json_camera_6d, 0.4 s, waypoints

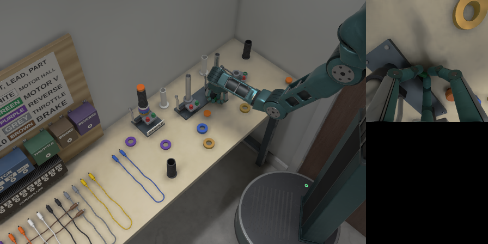R 155 -101 1680, 1 58 82, -29 78 -55, 15, tips 0 -19 152, 9 5 150, -16 9 152. Base. Camera 1338, -1 -57 -82
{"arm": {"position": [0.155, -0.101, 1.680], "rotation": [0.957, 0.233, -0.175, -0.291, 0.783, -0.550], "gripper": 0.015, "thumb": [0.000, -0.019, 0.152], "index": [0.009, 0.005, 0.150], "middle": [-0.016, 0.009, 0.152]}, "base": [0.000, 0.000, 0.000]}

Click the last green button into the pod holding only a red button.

{"arm": {"position": [0.176, -0.091, 1.667], "rotation": [0.990, 0.109, -0.090, -0.141, 0.809, -0.570], "gripper": 0.002, "thumb": [0.000, -0.015, 0.151], "index": [0.011, 0.006, 0.151], "middle": [-0.012, 0.007, 0.151]}, "base": [0.000, 0.000, 0.001]}
